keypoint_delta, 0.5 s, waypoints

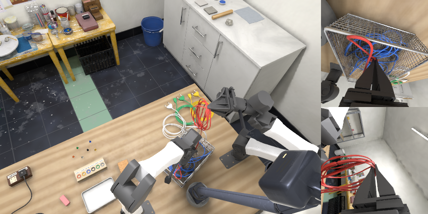R 190 636 433, -96 -29 2, 29 -96 -2, 5. L 114 984 357, 21 94 27, -76 -1 65, 2. Camera 1039, 2 83 56, 100 -2 0

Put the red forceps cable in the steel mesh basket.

R500500500501495500499504500 L501536501534478530527478536
